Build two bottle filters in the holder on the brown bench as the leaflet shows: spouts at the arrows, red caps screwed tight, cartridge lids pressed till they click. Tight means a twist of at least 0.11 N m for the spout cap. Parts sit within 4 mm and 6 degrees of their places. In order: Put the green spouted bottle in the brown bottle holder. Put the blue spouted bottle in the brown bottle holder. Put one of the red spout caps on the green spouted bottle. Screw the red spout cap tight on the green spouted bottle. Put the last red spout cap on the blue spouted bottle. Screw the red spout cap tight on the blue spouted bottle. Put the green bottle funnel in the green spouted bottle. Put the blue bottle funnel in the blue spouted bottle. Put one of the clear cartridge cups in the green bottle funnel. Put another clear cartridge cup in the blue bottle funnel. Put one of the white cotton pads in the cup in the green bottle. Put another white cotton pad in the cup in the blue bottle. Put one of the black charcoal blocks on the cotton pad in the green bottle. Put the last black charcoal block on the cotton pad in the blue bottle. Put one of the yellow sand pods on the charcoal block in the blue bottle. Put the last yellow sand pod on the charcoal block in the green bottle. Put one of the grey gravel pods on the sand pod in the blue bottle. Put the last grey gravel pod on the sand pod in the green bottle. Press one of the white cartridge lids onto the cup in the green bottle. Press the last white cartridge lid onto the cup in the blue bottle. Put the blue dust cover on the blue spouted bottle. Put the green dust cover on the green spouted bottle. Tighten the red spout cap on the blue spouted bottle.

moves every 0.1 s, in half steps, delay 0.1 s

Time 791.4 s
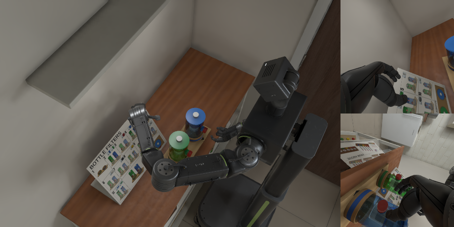C558 R559891461423543548447500415048t512509605i520569606m505570605r492533555l482533550e645859522 L469844457500600501511501401040t512487604i520435605m506434605r491466555l482467550e496792364

hold
hold
hold
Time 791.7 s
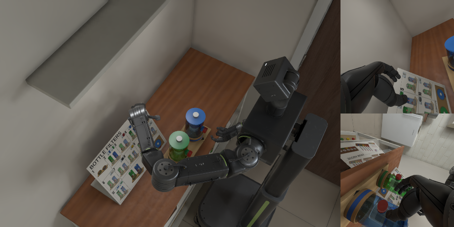C558 R559891461423543548447500415048t512509605i520569606m505570605r492533555l482533550e645859522 L469844457500600501511501401040t512487604i520435605m506434605r491466555l482467550e496792364

done
